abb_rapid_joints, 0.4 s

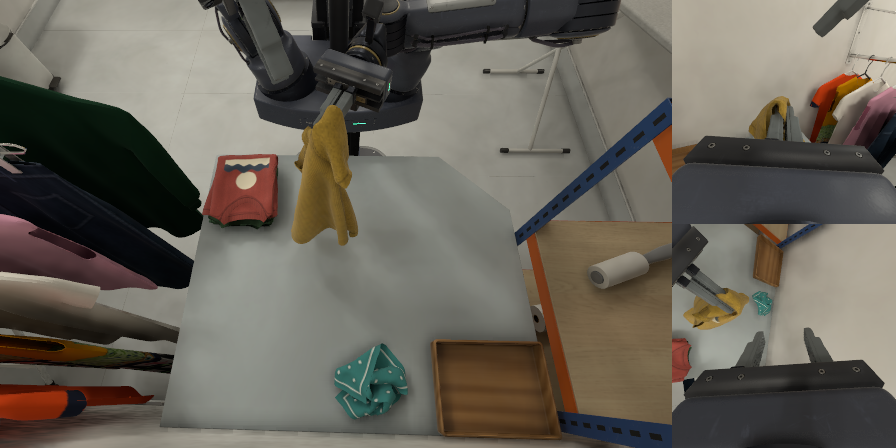R joints -32 14 1 67 -15 64 -84, 522 -48 554, 60 38 -70, 68 23 70, 56. L joints 31 46 89 127 36 -62 -85, 487 -6 424, 90 -43 -4, -43 -90 0, 3. Torso joints 534. Base. Camera 829 28 817, -42 -3 -91, -3 100 -2
T_ROB_R: MoveAbsJ [-31.8,13.7,1.2,67.3,-14.7,64.1,-84.4], vmax, fine, tool0;
T_ROB_R: g_MoveTo 56.0;
T_ROB_L: MoveAbsJ [30.9,45.7,88.7,127.0,36.0,-61.7,-85.1], vmax, fine, tool0;
T_ROB_L: g_MoveTo 2.7;
Set_torso [534.5];
Set_base [0.0,0.0,0.0];

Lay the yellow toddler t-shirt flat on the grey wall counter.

T_ROB_R: MoveAbsJ [-29.4,10.4,1.0,68.0,-12.7,66.1,-87.8], vmax, fine, tool0;
T_ROB_R: g_MoveTo 55.9;
T_ROB_L: MoveAbsJ [33.0,47.4,89.5,127.1,32.9,-59.0,-84.4], vmax, fine, tool0;
T_ROB_L: g_MoveTo 0.0;
Set_base [0.0,0.1,0.0];
